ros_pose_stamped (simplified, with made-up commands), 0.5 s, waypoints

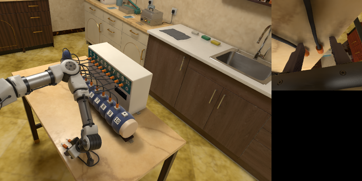R 501 -131 816, -19 62 -76, -95 -31 -1, 50. Base. Camera 267 -742 1687, 58 56 -59, 75 -64 13
pose: {position: {x: 0.5006, y: -0.1314, z: 0.8160}, orientation: {x: -0.761, y: 0.550, z: 0.274, w: 0.207}}
gripper: {position: 0.0505}
base: {forward: 0.0000, left: 0.0000, turn_left: 0.000}

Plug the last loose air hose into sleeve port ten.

pose: {position: {x: 0.4876, y: -0.0996, z: 0.8139}, orientation: {x: -0.762, y: 0.550, z: 0.274, w: 0.205}}
gripper: {position: 0.0109}
base: {forward: 0.0001, left: 0.0000, turn_left: 0.000}
